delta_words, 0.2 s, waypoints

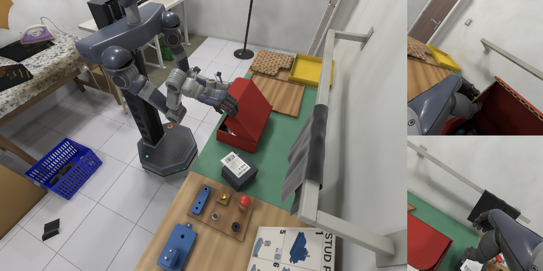R 87 546 566, 51 86 -8, 79 -50 -35, 53, tips 15 13 124, 21 80 125, 4 81 125, -13 81 122, -28 84 109. L 250 675 842, 66 10 -74, -74 20 -64, 0, tips 17 -37 124, 25 -54 127, 5 -51 123, -12 -60 121, -28 -49 109. Base. Camera 817, -2 78 62, 100 2 0

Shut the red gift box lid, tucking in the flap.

R right 17 up 10 away 33 tipnear 4 ccw 1 tipleft 6 open 8t500494500i500506500m500506500r500506500l501503500 L down 1 near 1 tipaway 0t497488496i495516493m500501500r500499500l500500499 B500500500
